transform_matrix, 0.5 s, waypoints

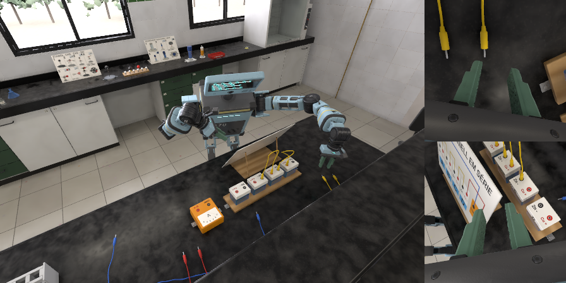R 563 -111 344, -3 72 -70, 100 6 2, 26. L 603 457 89, 7 -11 -99, -27 -96 9, 34. Base. Camera 1342 -261 956, -77 9 -63, 15 99 -3
right matrix: -0.056 0.998 -0.033 0.563 0.696 0.062 0.716 -0.111 0.716 0.017 -0.698 0.344; gripper: 0.026
left matrix: 0.960 -0.273 0.069 0.603 -0.264 -0.958 -0.115 0.457 0.097 0.092 -0.991 0.089; gripper: 0.034
base: 0.000 0.000 0.000

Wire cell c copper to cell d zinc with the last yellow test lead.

left matrix: 0.998 -0.068 0.009 0.600 -0.068 -0.998 0.001 0.470 0.009 -0.001 -1.000 0.078
